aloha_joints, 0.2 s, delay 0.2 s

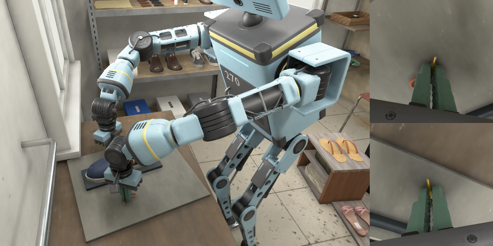R joints 111 18 -123 64 -77 59 98, 592 -165 24, 0 0 -100, -81 -59 0, 6. L joints 109 4 -125 49 -68 61 85, 609 95 24, -1 -1 -100, 71 -71 0, 5. Torso joints 434. Base. Camera 748 771 784, -39 -73 -56, -89 45 2
[1.899, 0.077, -2.182, 0.856, -1.184, 1.064, 1.486, 0.05, 1.930, 0.306, -2.140, 1.120, -1.340, 1.027, 1.708, 0.05, 0.434, 0.000, 0.000, 0.000]

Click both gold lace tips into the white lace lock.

[1.904, 0.092, -2.167, 0.866, -1.167, 1.067, 1.487, 0.00, 1.932, 0.334, -2.117, 1.135, -1.319, 1.017, 1.699, 0.00, 0.434, 0.000, 0.000, 0.000]
